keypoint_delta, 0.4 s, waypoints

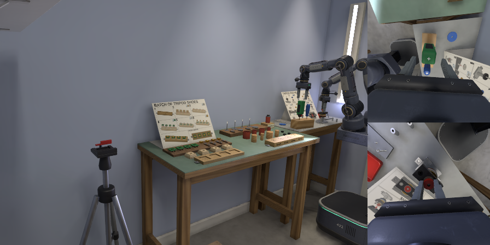R 1261 429 2429, 1 100 0, -7 0 -100, 26. L 959 295 2205, -1 100 0, -40 0 92, 66. Base. Camera 548, 0 23 97, 100 -2 0

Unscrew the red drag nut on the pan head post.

R500501499492499491508499511 L500500500 B500500500
